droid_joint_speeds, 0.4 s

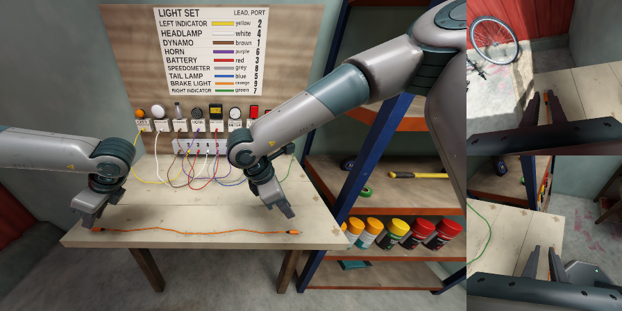R joints 129 14 -120 123 -68 89 -1, 459 -163 74, 7 -54 -84, -100 -6 -4, 22. L joints 126 52 -125 134 -88 106 -18, 442 408 57, 1 58 -82, 100 -2 0, 22. Torso joints 519. Base. Camera 145 1 448, 86 -1 -51, -1 -100 0

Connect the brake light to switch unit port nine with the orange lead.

[-0.03, -0.01, -0.04, 0.06, 0.01, -0.03, 0.08, 0.83, 0.00, 0.00, 0.00, 0.00, 0.00, 0.00, 0.00, 0.83, 0.000, 0.000, 0.000, 0.000]
